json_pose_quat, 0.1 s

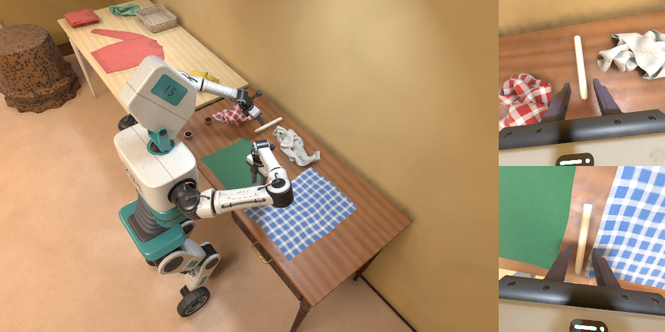R 427 -168 863, 0 0 -100, 6 -100 0, 45. L 713 172 871, 50 0 -86, -1 -100 -1, 50. Base. Camera -217 -845 2118, 42 49 -77, 78 -62 3
{"right": {"position": [0.427, -0.168, 0.863], "rotation": [0.002, 1.000, 0.031, -0.001], "gripper": 0.045}, "left": {"position": [0.713, 0.172, 0.871], "rotation": [0.004, -0.966, 0.007, -0.260], "gripper": 0.050}, "base": [0.000, 0.000, 0.000]}

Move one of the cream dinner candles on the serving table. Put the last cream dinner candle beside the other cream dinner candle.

{"right": {"rotation": [0.002, 0.999, 0.032, -0.001]}, "left": {"position": [0.712, 0.172, 0.872]}}
